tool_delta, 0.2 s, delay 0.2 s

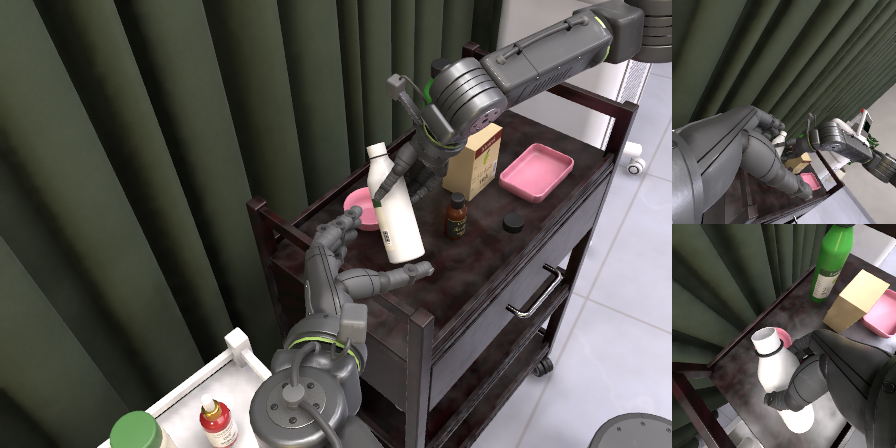R 27 593 612, -65 71 -27, 30 57 76, 43, tips 12 10 105, 17 65 106, 3 67 106, -11 66 102, -23 61 92. L 14 427 370, 74 18 65, 66 1 -75, 80, tips 13 7 104, 18 -86 105, 4 -86 105, -11 -86 102, -23 -84 88. Camera 1440, -6 73 68, 100 8 0

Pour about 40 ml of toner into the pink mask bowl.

R487507527502498528485t501531492i500493499m501479493r501497500l500500500 L500500500500500500501t500501501i500500500m500500500r500501500l500499499
